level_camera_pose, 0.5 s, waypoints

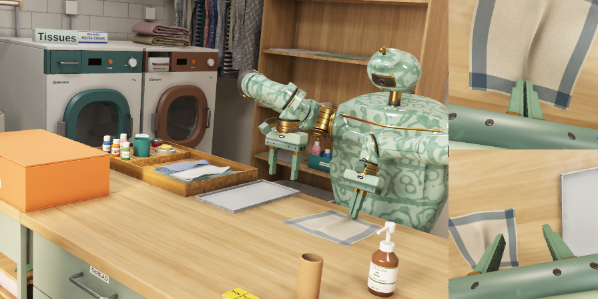R 197 408 1539, 1 100 0, -77 1 64, 62. L 417 524 1572, -23 94 -25, -73 0 68, 3. Base. Camera 545, 2 22 97, 100 -8 0
R549602635501600500423501564062 L604631643477594475427500568003 B500500500

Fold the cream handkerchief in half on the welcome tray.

R560607624500600499426501567062
